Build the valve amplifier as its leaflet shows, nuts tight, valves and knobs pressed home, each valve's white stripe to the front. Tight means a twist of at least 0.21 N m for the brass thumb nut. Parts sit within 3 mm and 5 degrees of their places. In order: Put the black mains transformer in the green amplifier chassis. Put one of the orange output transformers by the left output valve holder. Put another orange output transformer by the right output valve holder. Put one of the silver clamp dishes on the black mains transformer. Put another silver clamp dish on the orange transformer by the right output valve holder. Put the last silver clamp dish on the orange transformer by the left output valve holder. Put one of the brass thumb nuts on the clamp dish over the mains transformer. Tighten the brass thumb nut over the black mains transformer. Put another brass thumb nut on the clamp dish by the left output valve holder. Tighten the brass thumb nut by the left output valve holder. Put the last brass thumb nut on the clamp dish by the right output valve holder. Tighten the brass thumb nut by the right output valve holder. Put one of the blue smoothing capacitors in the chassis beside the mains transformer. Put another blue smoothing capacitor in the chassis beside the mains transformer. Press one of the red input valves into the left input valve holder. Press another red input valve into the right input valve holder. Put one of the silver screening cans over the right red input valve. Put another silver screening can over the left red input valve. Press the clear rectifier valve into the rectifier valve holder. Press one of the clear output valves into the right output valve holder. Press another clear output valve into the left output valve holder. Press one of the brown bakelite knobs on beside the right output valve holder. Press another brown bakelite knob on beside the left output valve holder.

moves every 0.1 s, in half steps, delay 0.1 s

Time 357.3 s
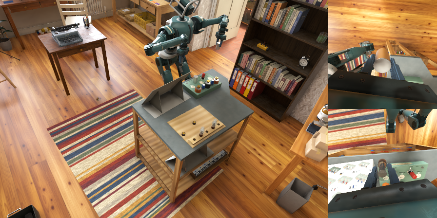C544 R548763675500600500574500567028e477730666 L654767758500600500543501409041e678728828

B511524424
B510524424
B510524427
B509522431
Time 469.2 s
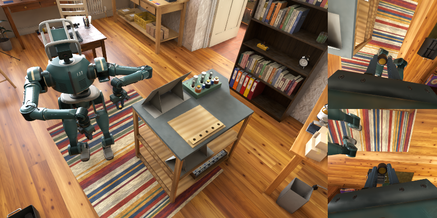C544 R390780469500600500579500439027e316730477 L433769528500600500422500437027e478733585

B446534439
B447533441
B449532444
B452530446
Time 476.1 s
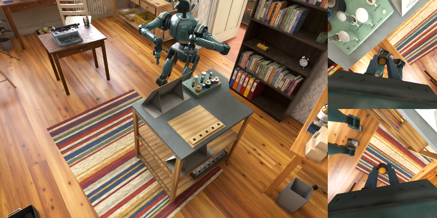C544 R498779689500600500495500400027e462730754 L571769688500600500404500528027e644733683

hold
hold
hold
B500500503
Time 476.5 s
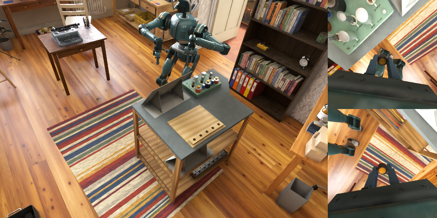C544 R498780689500600500495500400027e462730754 L571769688500600500404500528027e644733683

B501502512
B502504525
B503505538
B503506549
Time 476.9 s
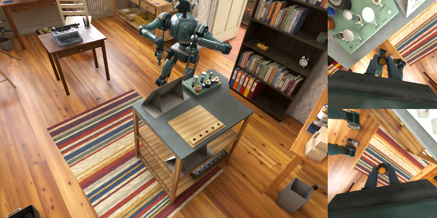C544 R506780683500600500502500400027e465730746 L579769687500600500402500521027e652733687

B504508558
B505509566
B505510572
B505510575
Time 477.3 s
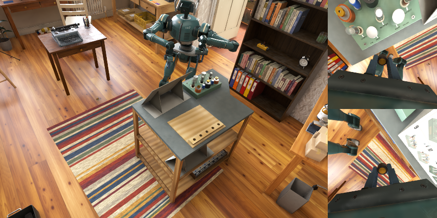C544 R530780670500600501522501402027e478730724 L601769688500600500400500502027e673733703

B505511575
B505510573
B505509569
B504508562
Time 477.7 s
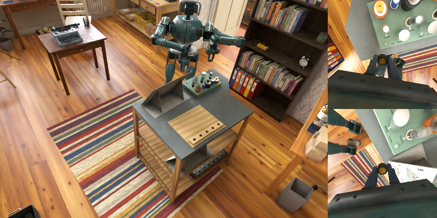C544 R557780662500600500540501409027e493729707 L623769694500600500402500482027e688733719

B504508554
B503506543
B502504532
B501502519
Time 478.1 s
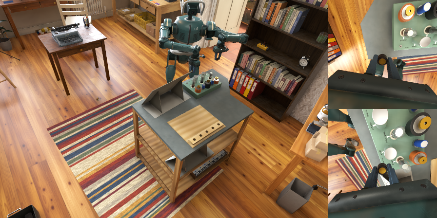C544 R578780660499600500554501416027e510729693 L639769701500600500405500467027e700733738

hold
hold
L484518491500498500500 B500500500
L469536480500496500500
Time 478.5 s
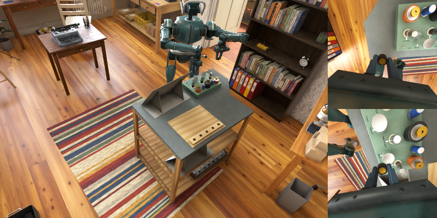C544 R581780660500600500556500417027e513730691 L640770702500600500406500465027e702733741

L458552472500496500500
L450560468500496500500
L445564466499494501500
L446562467499494501500
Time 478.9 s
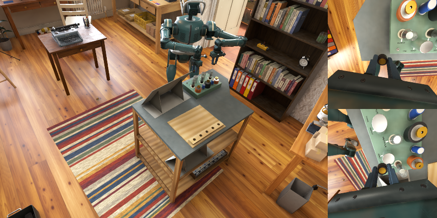C544 R581780660500600500556500417027e513730691 L631781697500600501408501462027e697737732

L450558471499494499500
L456550474
L468538479499496501500
L480524487
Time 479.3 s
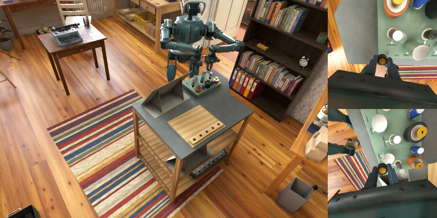C544 R581780660500600500556500417027e514729691 L620793691501600500409501458027e689744722

L490512493
hold
L500500500
hold
hold
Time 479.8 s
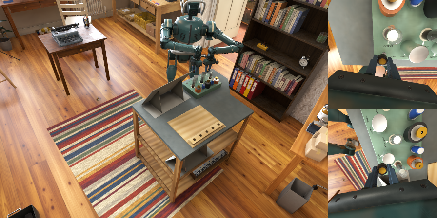C544 R581780660500600500556500417027e514730691 L618795689500600500410500457027e687746720

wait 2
L499510499
L494520497
L493522499501500501500
L494518500
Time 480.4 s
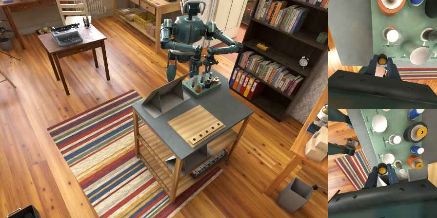C544 R581780660500600500556500417027e514730691 L618797689500600500410500457027e687747720

L497510500
hold
L500500500
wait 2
L500504500
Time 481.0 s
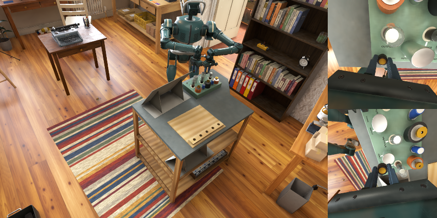C544 R581780660500600500556500417027e514730691 L617800689499600500410500457027e686748720

L499510499
L499512499
L499510499
L500506500
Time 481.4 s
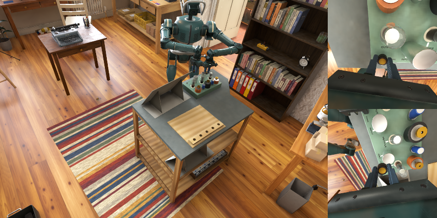C544 R581780660500600500556500417027e514730691 L617802689499600501410500457027e686749720

hold
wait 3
L500502500
L500506500
L500510500
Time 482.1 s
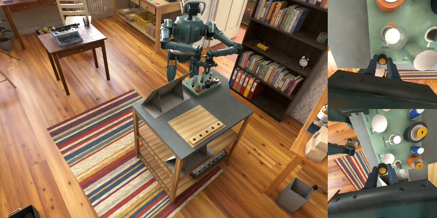C544 R581780660500600500556500417027e514730691 L617802689499600500410499457027e686749720

L500512500
L500512500
L500516500
L500520500
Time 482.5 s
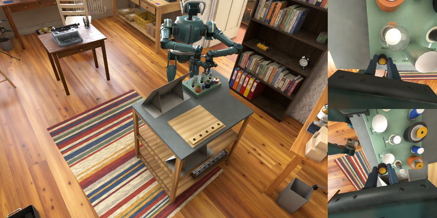C544 R581779660500600500556500417027e514729691 L617804689499600500410499457027e686750720

L500526500
L500528500
L500500500
hold
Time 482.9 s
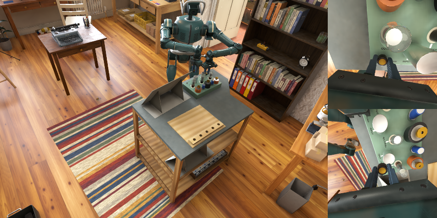C544 R581779660500600500556500417027e514730691 L617805689499600500410499457028e686750720

hold
hold
hold
hold
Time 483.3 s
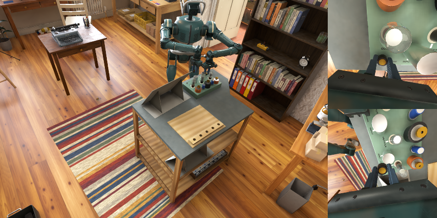C544 R581780660500600500556500417027e513730691 L617805689499600501410500457027e686750720

L499492499
L499488499
L500486500
hold
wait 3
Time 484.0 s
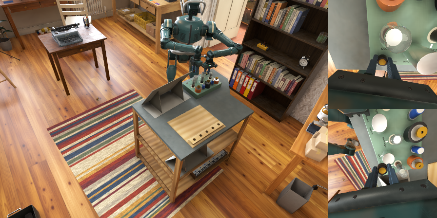C544 R582780660500600500556501417027e514729691 L617804689499600501410499457027e686750720

L499500501
hold
hold
hold
L500500500
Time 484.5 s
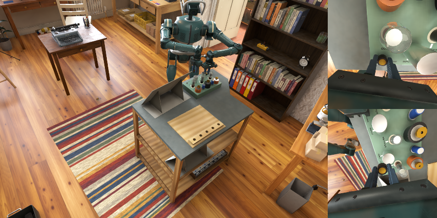C544 R581780660500600500556500417027e514729691 L617805689499600501410499457027e686750720

hold
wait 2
L500500500500500500510
L500500500500500500508
hold
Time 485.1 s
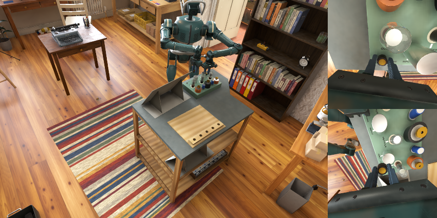C544 R581780660500600500556500417027e514730691 L617805689499600500410499457037e686750720

hold
hold
hold
hold
